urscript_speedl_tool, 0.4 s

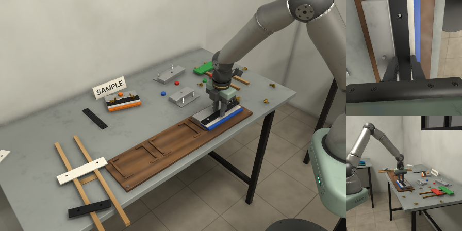R 180 718 964, 4 100 4, 66 1 -75, 25. Camera 768, 0 61 79, 100 0 0

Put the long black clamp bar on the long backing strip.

speedl(in_tool([0.001, 0.000, 0.001, -0.01, -0.13, 0.00]), a=5)
rq_move(162)
